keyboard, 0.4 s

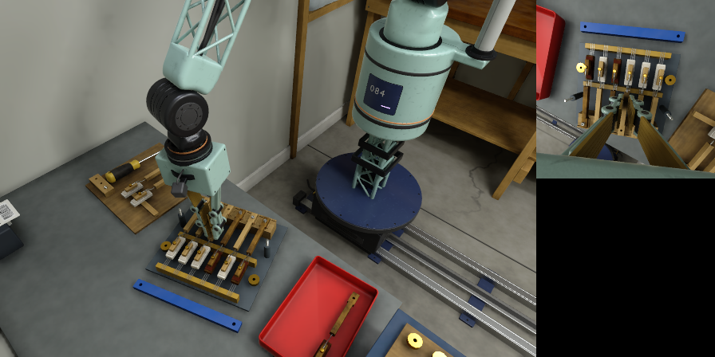R -126 716 531, 9 99 -4, -92 10 38, 10. Base. Camera 785, 1 72 70, 100 -1 0

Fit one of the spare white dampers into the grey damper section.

> a2 f1 w1 i1 j2 x10
